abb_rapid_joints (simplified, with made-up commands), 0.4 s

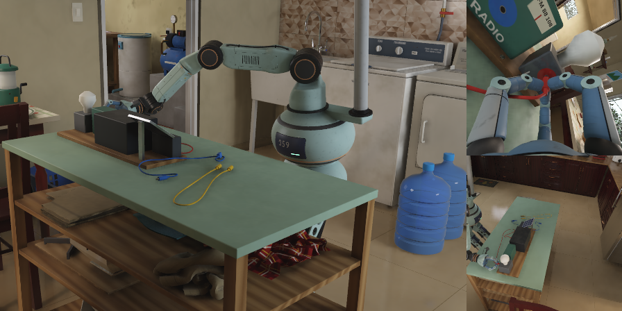R joints 60 76 55 113 70 -76, 519 -570 53, 99 -1 -11, 5 -87 49, 8, tips 0 -10 132, 13 7 132, -8 7 132. Torso joints 255. Base. Camera 1797 1298 565, -71 -65 -28, -68 73 3
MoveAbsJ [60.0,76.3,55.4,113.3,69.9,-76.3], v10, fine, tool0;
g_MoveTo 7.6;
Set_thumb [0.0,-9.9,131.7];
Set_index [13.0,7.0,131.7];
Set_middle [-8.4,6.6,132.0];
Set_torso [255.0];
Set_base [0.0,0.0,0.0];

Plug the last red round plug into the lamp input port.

MoveAbsJ [59.7,76.7,54.6,113.4,69.5,-76.0], v10, fine, tool0;
g_MoveTo 13.1;
Set_thumb [0.0,10.3,113.7];
Set_index [-12.9,-7.9,104.6];
Set_middle [17.6,-10.3,102.9];
Set_base [0.2,0.0,0.0];
